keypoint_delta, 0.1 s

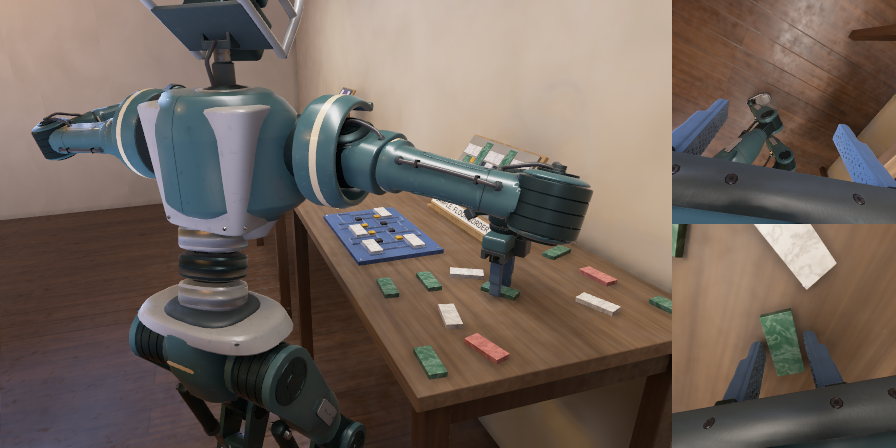R 318 467 848, 0 100 0, 66 0 75, 41. L -420 333 1281, 0 100 0, 86 0 50, 110. Base. Camera 485, -1 36 93, 100 3 0

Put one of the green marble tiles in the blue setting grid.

R500500502526499526473500466 L500500500 B500500500
